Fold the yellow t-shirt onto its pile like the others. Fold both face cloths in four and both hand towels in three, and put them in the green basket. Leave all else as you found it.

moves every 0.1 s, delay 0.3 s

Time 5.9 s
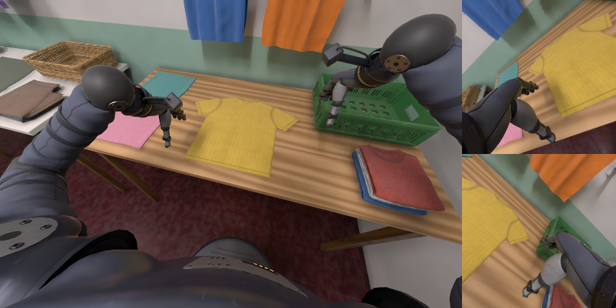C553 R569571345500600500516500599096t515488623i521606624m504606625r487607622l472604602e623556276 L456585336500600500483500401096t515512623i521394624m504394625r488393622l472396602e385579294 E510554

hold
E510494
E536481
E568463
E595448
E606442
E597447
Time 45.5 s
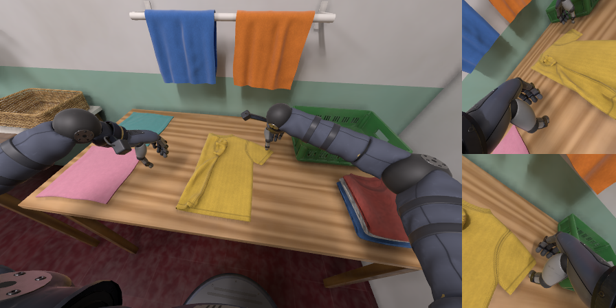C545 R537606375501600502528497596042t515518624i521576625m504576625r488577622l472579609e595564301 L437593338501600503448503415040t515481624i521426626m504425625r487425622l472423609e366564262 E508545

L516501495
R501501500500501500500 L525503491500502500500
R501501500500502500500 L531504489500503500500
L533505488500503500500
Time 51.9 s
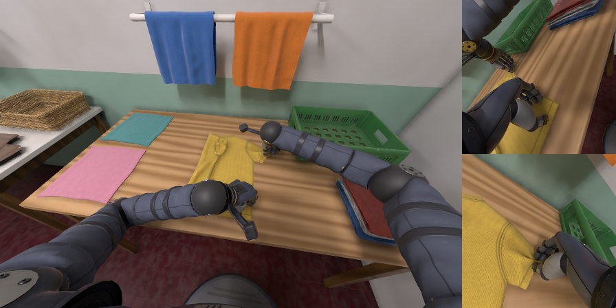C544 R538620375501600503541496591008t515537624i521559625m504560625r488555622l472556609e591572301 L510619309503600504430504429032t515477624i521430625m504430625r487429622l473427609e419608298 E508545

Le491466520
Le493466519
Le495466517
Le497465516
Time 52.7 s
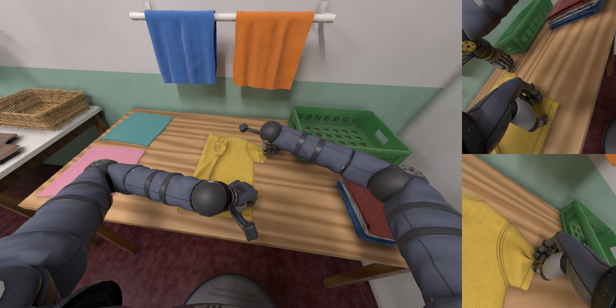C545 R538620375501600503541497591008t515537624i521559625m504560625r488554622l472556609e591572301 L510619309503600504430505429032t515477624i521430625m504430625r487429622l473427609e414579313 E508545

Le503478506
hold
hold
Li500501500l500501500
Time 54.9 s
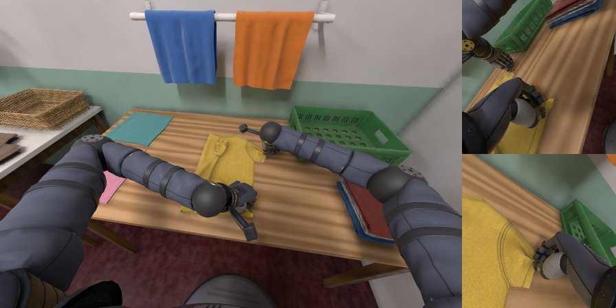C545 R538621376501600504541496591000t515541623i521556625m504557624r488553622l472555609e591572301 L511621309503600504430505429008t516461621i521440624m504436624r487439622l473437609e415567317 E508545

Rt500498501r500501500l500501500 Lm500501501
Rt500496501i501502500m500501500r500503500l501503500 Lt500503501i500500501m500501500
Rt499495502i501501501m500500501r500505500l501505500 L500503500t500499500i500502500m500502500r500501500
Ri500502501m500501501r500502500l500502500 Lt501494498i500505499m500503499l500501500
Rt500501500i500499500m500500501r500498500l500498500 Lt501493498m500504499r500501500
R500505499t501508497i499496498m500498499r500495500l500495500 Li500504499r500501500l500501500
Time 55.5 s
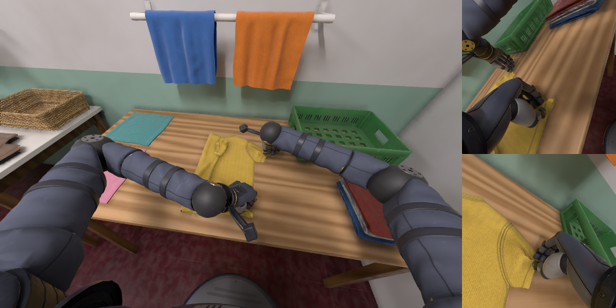C544 R538621376501600504541496591001t516540623i521557624m504557624r488555622l473557609e592572301 L511621309503600504430505429008t516462622i521440625m504437625r487442622l473440609e415567318 E508545

Rt501511496i500494498m500497499 Lt500496499r500501500l500501500
R500504500 Lt500496499i500503499m501502500r500501500l500501500
Rm500497499 L499503500i500504499r500501500l500501500
Rt501510496 Lt500495499r500502500l500501500
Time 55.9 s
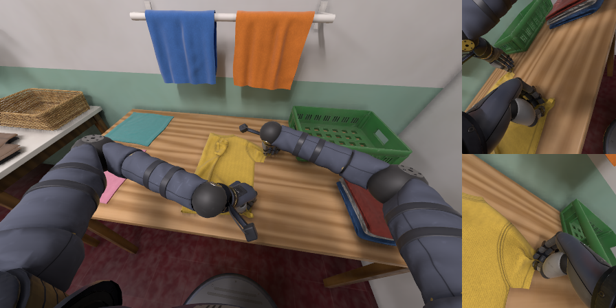C545 R538621375501600504541496591000t516542623i521556624m504556625r488553622l472555609e592572301 L511621309503600504430505429001t516458621i521443624m504440624r488443622l472441609e415567318 E508545

Lm500502500l500501500
L500504500l500501500
R501504500 Lt500495498i499505499m500503500r500501500l500502500
L500503500t500494498r500501500
R500505500 Li499505499
Li500506498m500502499r500501500l500501500
Lt501493497m500503499r500502500
hold
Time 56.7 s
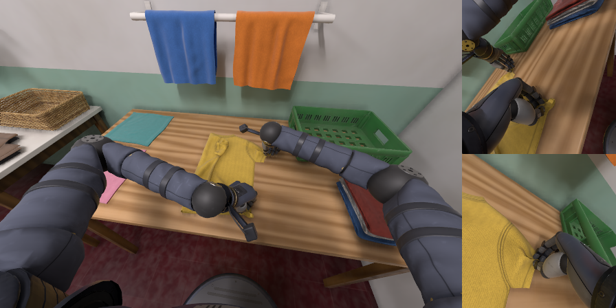C544 R538621376501600504541496591000t516542623i521556625m504556624r488552622l473554609e591572301 L511621309503600504430505429000t516458622i521443625m504443624r487446622l472444609e415567318 E508545

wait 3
R499499501 L498500500
R498492501 L497497500
R494483502 L496493500
R491476502500499500500 L495489499
R488475502499495497500 L493488500498499498500
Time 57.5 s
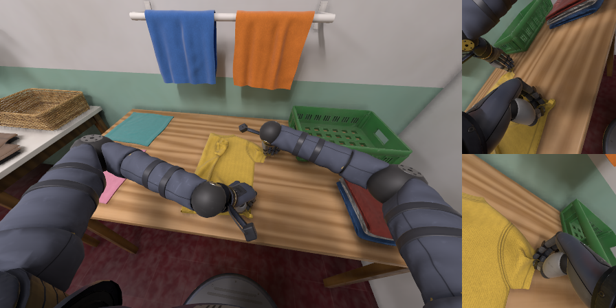C545 R538619375501600503541497591000t516543623i521556625m504555624r488552622l473554609e591572301 L510620309503600504430505429000t516458622i521443624m504444624r487447622l472445609e415566317 E508545

R485476503498492495500 L492490502495498497500
R482478504497490494500 L491492502494498497500
R480480504497490494500 L491493501494498496500
R478484504498490493500e480484509 L491494501494497495500
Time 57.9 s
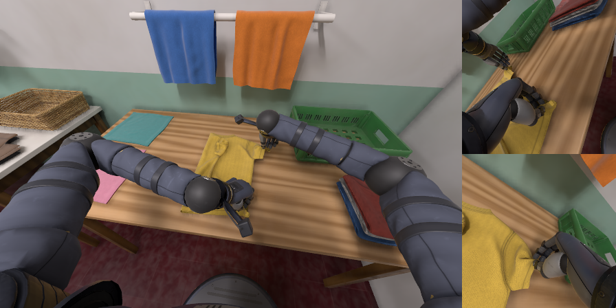C545 R532609376505600502534497594000t516543623i521556625m504555624r488552622l473554609e587566304 L507615309505600500431504428000t516458622i521443625m504444624r487447622l472445609e410564315 E508545

R476488504499489492500e478484509 L490495501495497495500
R473491504499489491500 L490496501495497494500
R472493504499489491500 L490498501494496493500
R472496503499489491500 L490499500494496493500
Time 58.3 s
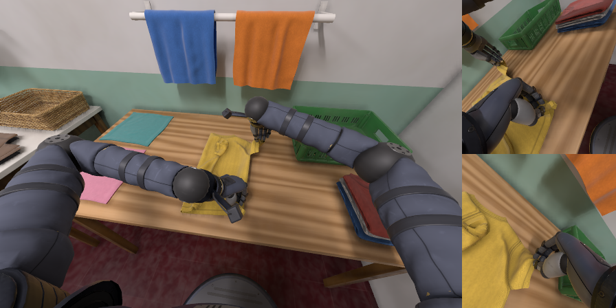C545 R523601378516599500518497598000t516543623i521556625m504555624r488552622l473554609e578559308 L503613309512599492434502425000t516458622i521443625m504444624r487447622l472445609e401563311 E508545

R472498502499490491500 L490500500494496493500
R471502502500490490500 L489501501494497493500
R471505502501491489500 L489502501494497492500
R472507502501491489500 L489503501493496491500
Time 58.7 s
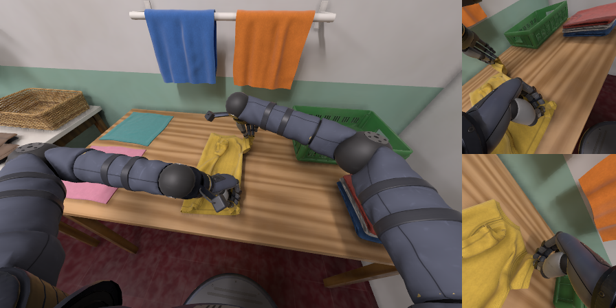C545 R511599379529596502502497600000t516543623i521556625m504555624r488552622l473554609e565556310 L499612309524596485439502421000t516458622i521443625m504444624r487447622l472445609e392564303 E508545

R473509502501491489500 L489504501493496491500
R474511502501492489500 L490505501493496491500
R475513502502492489500 L490505500493496490500
R476515502503492489500 L490506501493496489500
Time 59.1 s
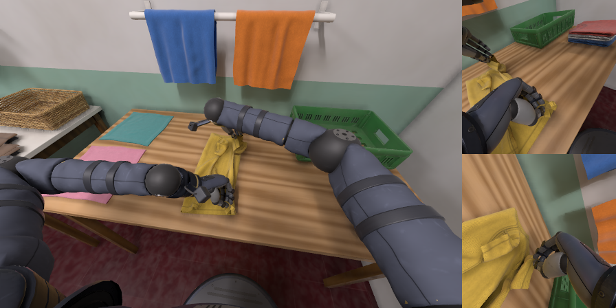C545 R499602380545589508487497599000t516543623i521556625m504555624r488552622l473554609e550556310 L495613309537590477444502417000t516458622i521443625m504444624r487447622l472445609e383565294 E508545

R478517501502492489500 L490507501494496490500e487497481
R484514500502494492500e477515494 L493506500495497492500
R490510500502496495500e487514495 L496503500496498494500
R496505500
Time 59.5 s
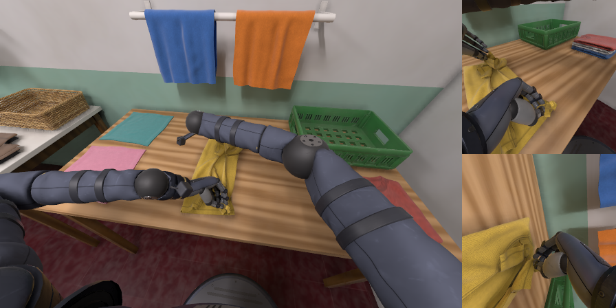C545 R489608381558580517475498597000t516543623i521556625m504555624r488552622l473554609e536559308 L491615309552580471449502414000t516458622i521443625m504444624r487447622l472445609e376565284 E508545

R499501500
hold
R500500500500500500500
hold
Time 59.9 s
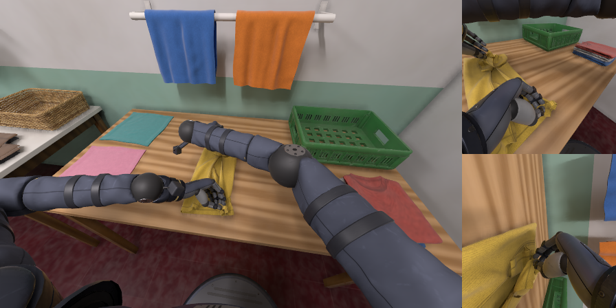C545 R486611382561577520471498596000t516543623i521556625m504555624r488552622l473554609e532563306 L490616309557576469451502413000t516458622i521443625m504444624r487447622l472445609e374565282 E508545

hold
R501501500 L500501500
R503502500
R504504499 L501501499
R505505499
R506505499 L501501500
R505504500 L501501500
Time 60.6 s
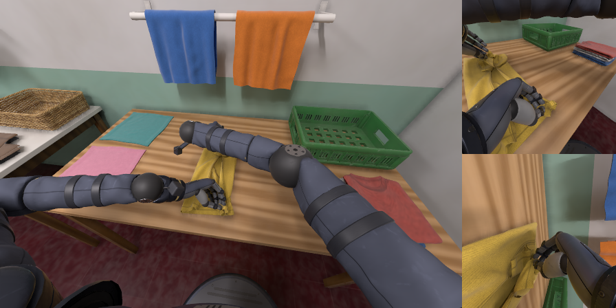C545 R487612381561577520471498596000t516543623i521556625m504555624r488552622l473554609e533563306 L490616309557576469451502413000t516458622i521443625m504444624r488447622l472445609e375565282 E508545

R504503500i499494498
R503503500
hold
hold
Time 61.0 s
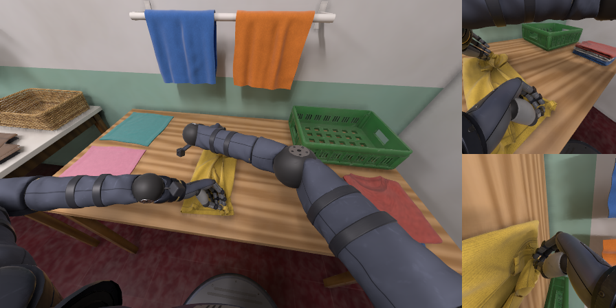C545 R489614381561577520471497596000t516543623i521556625m504555624r488552622l473554609e536564307 L491616309557577470451502413000t516458622i521443625m504444624r488447622l472445609e375565282 E508545

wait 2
Rt501508497i500495498r500501500l500501500 Lt501493498
Rt500502499i500497499m501500500r500503500l500503500
Rt500493501i500503500m500504501r500508500l500506500 Lt500494499i499505499m500501500r500499500
Rt499490502i500504501m500505501r500508500l499508500 L500501500t499500500i500502499m500498500r500496500l500497500
Rt500490502i500505501m500505501r500506500l500506500 Lt499506501i500498500m500497500r500493500l500494500
Rt500495501 Lt500508502i500497501m500496501r500493500l500494500
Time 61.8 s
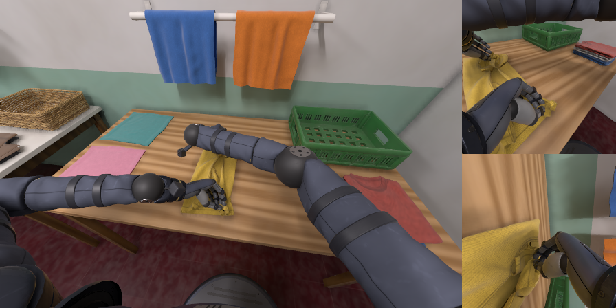C545 R490614381561577520471498596000t516542623i521556625m504555624r488554622l473556609e536565307 L491616309557577470451502413000t516458622i521443625m504444624r488447622l472445609e375565282 E508545

Ri500501500m500501500 L500500500t500508502i500496501r500494500l500496500
Lt500504501r500495501l500498500
R499500500t500497500i500503500m500503500r500503500l500504500 Lt500504500i500497500m500497500r500493501l500496500
Ri500503500 L500500500r499493501
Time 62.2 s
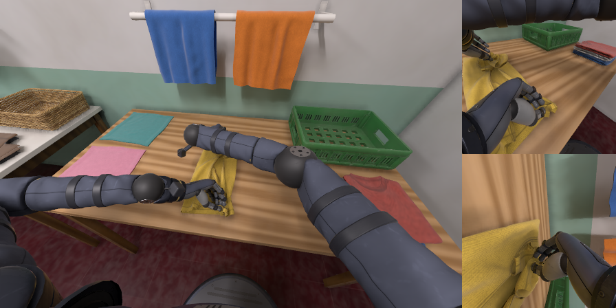C545 R490614381561577520471497596013t515533624i521561626m504561626r488561622l473563609e536565307 L491616309557577469451502413008t515464624i521441625m504441625r488442621l472439609e375565282 E508545

hold
hold
Rt500497500i500503500m500503500r500504500l500503500 L500500500t500503500i500497500m500497500r500495500l500497500
R500500500 Lr500495500
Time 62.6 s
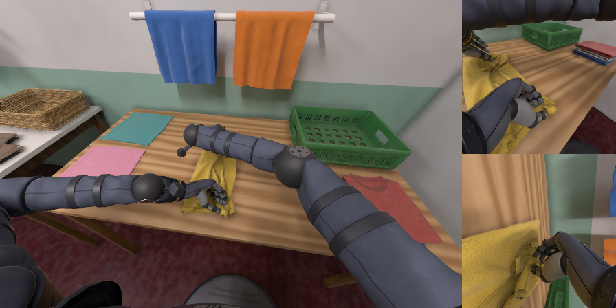C545 R489614381561577520471497596018t515530624i521563626m504563626r488564622l473566609e535565307 L491616309557576469451502413016t515469624i521438626m504438625r488435622l472435609e375565282 E508545

hold
hold
Rt500496500i500504500m500504500r500503500l500503500 L500500500t500503500i500497500m500497500r500496500l500497500
L499500500t500503500
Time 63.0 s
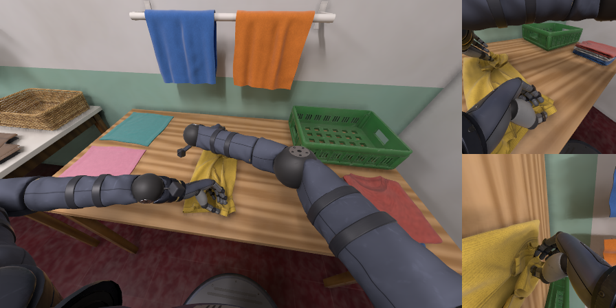C545 R489614381561577520471498596024t515528624i521566626m504566626r488567622l473569609e535565307 L490616309557577469451502413021t515471624i521435626m504435625r487431621l472432609e375565282 E508545

hold
Rt500499500l500501500 Li500499500
Rt500497500i500503500m500503500r500503500l500504500 Lt500504500i500496500m500497500r500497500l500497500
R499500500t500497500
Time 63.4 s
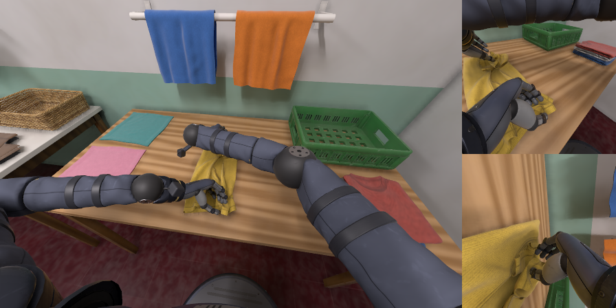C545 R489614381561577520471498596031t515524624i521570626m504570626r488570622l472572609e535565307 L490616309557576469451502413027t515474624i521432626m504432625r488428621l472429609e374565282 E508545

hold
Lm500499500r500499501
Lr500500501
Lr500501501
hold
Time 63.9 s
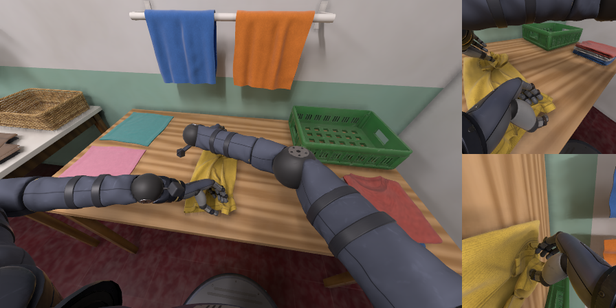C545 R489614381561577520471498596037t515521624i521573626m504573626r488573622l472576609e535565307 L490616309557576469451502413034t515478624i521428626m504429625r488425622l472427609e374565282 E508545

Lr500501500
Lr499501500
Lr499502500
hold
R499494500499500502500t500499500i500501500m500501500r500501500l500501500 L498496500501500501500t500501500i500499500m500499500r500500499l500498500
R498484500499500505500 L495488500502500504500
R498474500498500508500t500498500i500502500m500502500r500502500l500502500 L490480499504500506500t500503500i500497500m500496500r500496499l500496500
R498468500497500512500 L485474500506500509500m500497500r500497500
R502470496496499514500 L479475502507502511500
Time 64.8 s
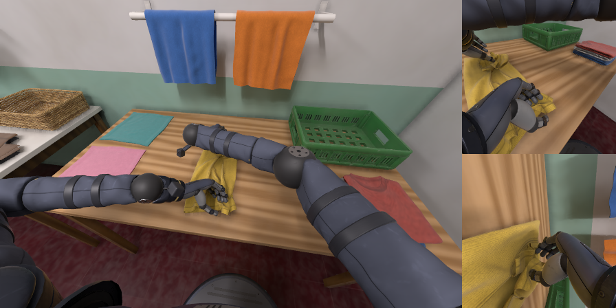C545 R488612381559578520471498596038t515521624i521573626m504573626r488574622l472576609e536563307 L489615309556578470451502413035t515478624i521428626m504428625r487428622l472426609e374563281 E508545

R509478489496497514500e539490506 L473481505508506511500
R517484480496496513500e550488505 L468486508508508511500
R523487469496496512500e557493501 L464488511509508512500
R526490463495496512500e558503496 L464490511509508512500
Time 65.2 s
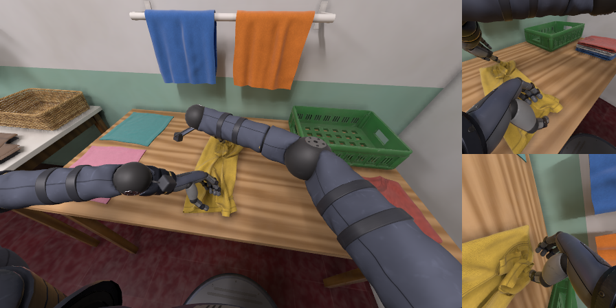C545 R488600380544588516470497595041t515519624i521575626m504575626r487575622l472578609e548558310 L481605310543587477449503414041t514481624i521425626m504425625r487424621l472422609e370556275 E508545

R527494461495495513500e558508491 L468492509509508512500
R527498462495495511500e553514487 L474495507508508510500
R525499466496495508500e542517486 L480497505506507507500
R522501468496494506500t500499500r500501500e537514485 L483498503505505505500t501501500m500499500
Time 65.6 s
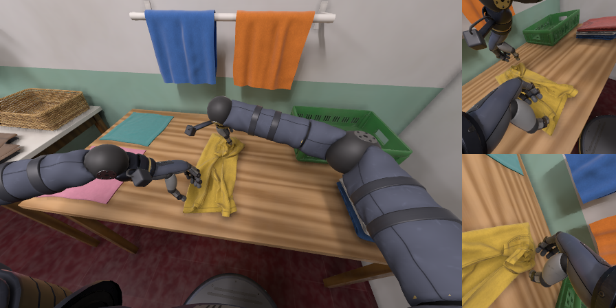C545 R498595366525596513464496593041t515519624i521575626m504575626r487575622l472578609e573558309 L464601315525596485438504421041t514481624i521425626m504425625r487424621l472422609e366553264 E508545

R522502468496494505500e537509483 L484498502505505505500
R522502468496494505500i500501500m500501500l500501500 L486498502504505505500i500499500r500499500
R522503468496494506500 L489498502504505504500t500501500
R523504468496494506500 L491499501505505504500
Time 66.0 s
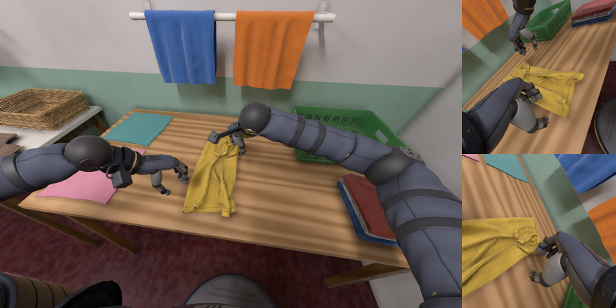C545 R508594351512599510457496590041t515519624i521575626m504575626r487576622l472578609e592564302 L455599316513599493431504428041t515481624i521425626m504425625r487424621l472422609e364552258 E508545

R523506468496494505500 L493499500505505504500
R519506472497494504500t501499500 L495499500504504504500l500499500
R514504480498496503500 L498500500502503503500
R508503489498498502500 L500501500501502502500
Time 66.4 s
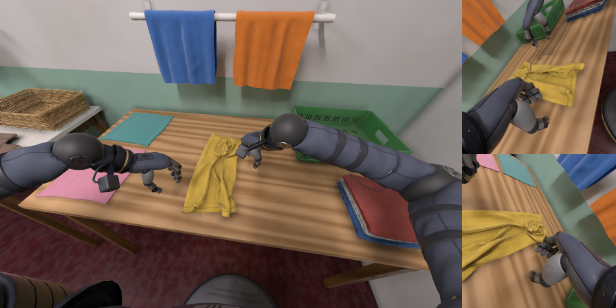C545 R518596337503600506449496586043t514518624i521576626m504576626r487576622l472578609e607568292 L450599317506600499425504434043t515482624i521424626m504424625r487424621l472422609e364552255 E508545

R503501496
hold
hold
hold
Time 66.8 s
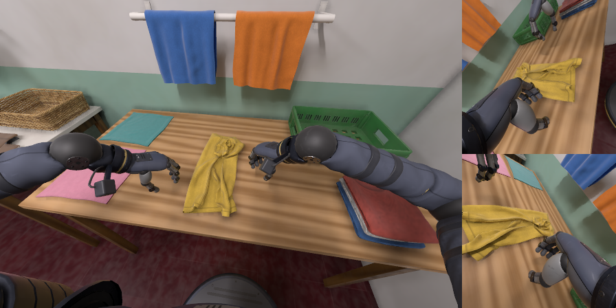C545 R523597329498600503445496583043t515518624i521576626m504576626r487576622l472578609e613569286 L449599317502600502422503438043t515482624i521424626m504424625r487423621l472422610e364552255 E508545

R499500508500499500500 L504500505500501500500
R497501517 L508502512
R495501526500498500500 L513504518500502499500
R494502531500497500500i500499500 L516506522500503499500
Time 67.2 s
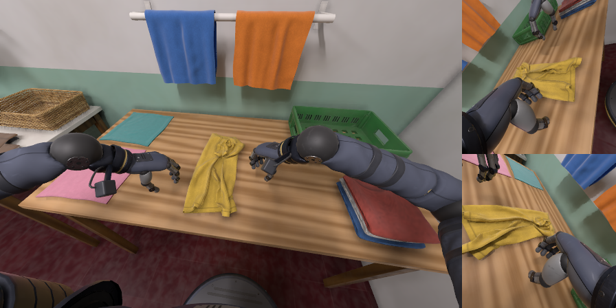C545 R523597331498600503444497583043t515518624i521576626m504576626r487576622l472578609e613569287 L449599318502600502422503438043t515482624i521424626m504424625r487423621l472422610e364552257 E508545

R493502533500497500500 L516508523
R491502532500498501500e485497513 L516509522500502500500
R490503531501498501500 L515509520501503500500
R490503530501497500500t500501500m500499500r500499500l500499500 L514510519501503500500
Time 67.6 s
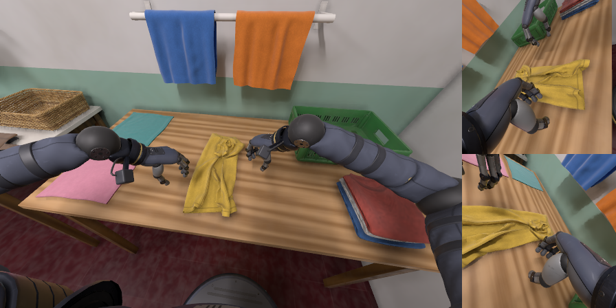C545 R520598343499600502441497581043t515518624i521575626m504576626r487576622l472578609e607569291 L456601327503600502420503440043t515482624i521424626m504424625r487423621l472421610e368553269 E508545

R489504529500497500500 L514511519500502500500
R489505529501498500500 L514512518500502500500
R487509529501498500500 L514513518501502499500e511502519
R485512528501498500500 L513515518501502499500
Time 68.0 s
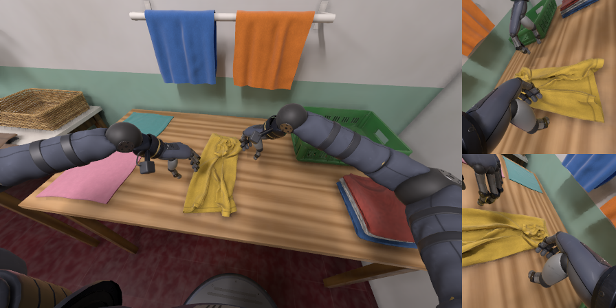C545 R515599357498600502438497578042t515518624i521575626m504575626r487576622l472578609e599569297 L462606336503600501417503444043t515482624i521424626m504424625r487423621l472421610e373555281 E508545

R484516524501498500500 L511517515500502500500
R486518519 L508519510500502500500
R490517510500499501500 L504516505
R495513504 L501511501
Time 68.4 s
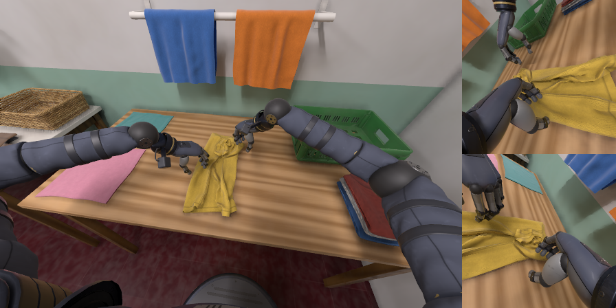C545 R509604369498600502435497576042t515518624i521575626m504575626r487575622l472578609e589570302 L468612344503600501416503447043t515482624i521424626m504424625r487423621l472421610e378556289 E508545

R498507501501500500500 L500505499
hold
hold
L500500500
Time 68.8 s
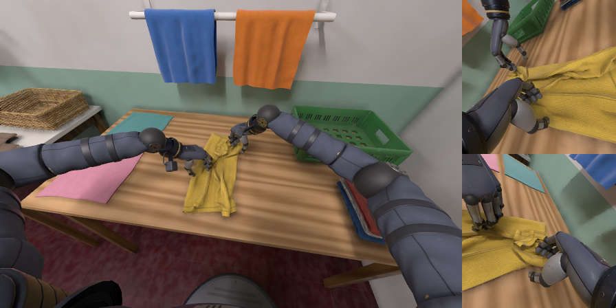C545 R506610372498600502434496575042t515518624i521575626m504575626r487575622l472578609e585573303 L469618345504600502415504448043t515482624i521424626m504424625r487423621l472421610e379558291 E508545

hold
L500501500
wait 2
L500501500
hold
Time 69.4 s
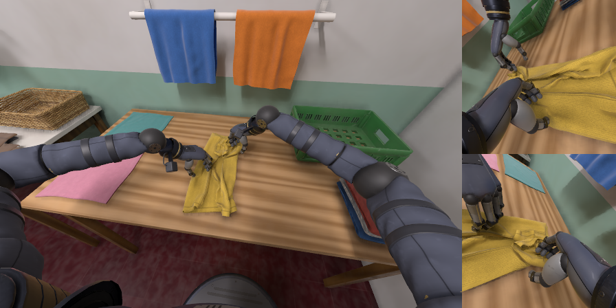C545 R505610372498600503435496575042t515518624i521575626m504575626r487575622l472578609e585573303 L468618345504600502415504447043t515482624i521424626m504424625r487423621l472421610e379559291 E508545

hold
hold
R498502500
R495504501 L500501500
R491506502
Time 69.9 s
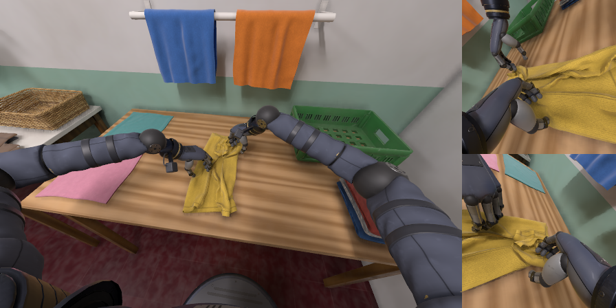C545 R506610372498600503435496576042t515518624i521575626m504575626r487575622l472578609e585573303 L468618345504600502415504447043t515482624i521424626m504424625r487423621l472421610e379559291 E508545

R489506503
R487505503e489498504
R486503503 L501501500
R487501503
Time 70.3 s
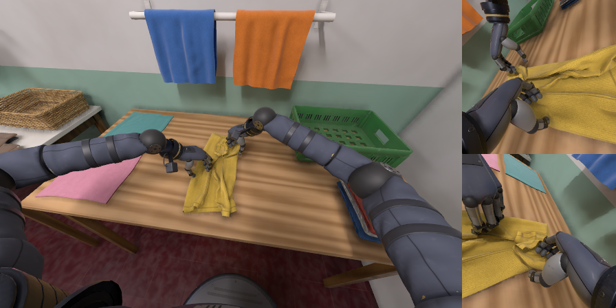C545 R502612373498600503435496575042t515518624i521575626m504575626r487575622l472578609e581574304 L468618346504600502415504447043t515482624i521424626m504424625r487423621l472421610e379559291 E508545

R486502503
R486501504
R486501504
R485501503 L500501500
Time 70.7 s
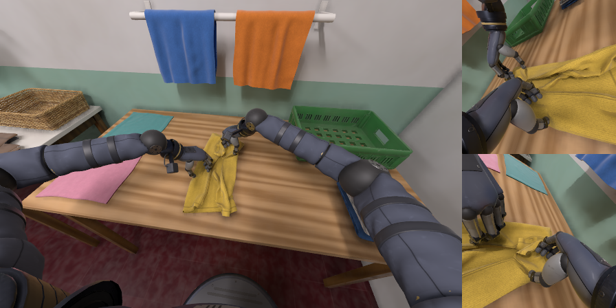C545 R496614374498600503435496575042t515518624i521575626m504575626r487575622l472578609e576573306 L469619346504600502415504447043t515483624i521424626m504424625r487423621l472421610e379559291 E508545

R486501503
R486501504
R486502504
R486502504
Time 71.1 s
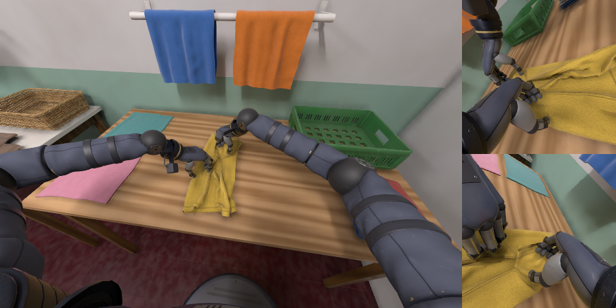C545 R489614376498600503435496576042t515518624i521575626m504575626r487575622l472578609e569573307 L469619346504600502415504447043t515482624i521424626m504424625r487423621l472421610e379559291 E508545

R486501504 L500501499
R486501504 Lt500500501
R487501504e486492503
R486501504e487485504 L500501500
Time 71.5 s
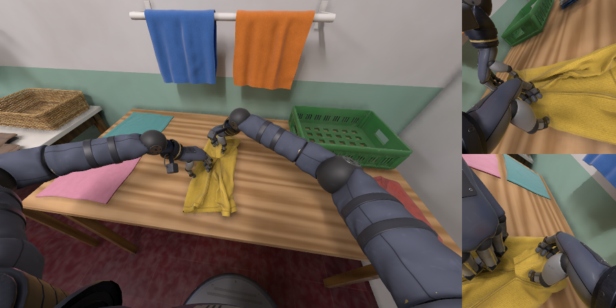C545 R483615378498600503434496575042t515518624i521575626m504575626r487575622l472578609e562573308 L469619345504600502415504447043t515482624i521424626m504424625r487423621l472421610e379559291 E508545

R486500504e487486503
R486499504e485489502 Lt500501500
R487497504e485492501
R490497503e489495500
